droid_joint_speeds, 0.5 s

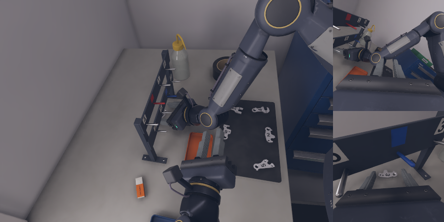R joints 16 55 0 100 23 -49 151, 632 -368 21, 79 -40 -46, -45 -89 0, 72. L joints -10 58 9 90 76 61 72, 460 -167 196, -16 -99 -7, -84 10 54, 26. Torso joints 435. Camera 472 96 631, 20 -60 -78, -98 -12 -15

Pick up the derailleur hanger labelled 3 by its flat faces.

[0.01, 0.05, 0.00, -0.07, 0.00, 0.01, 0.00, 0.40, 0.00, 0.00, 0.00, 0.00, 0.00, 0.00, 0.00, 0.76, 0.000]
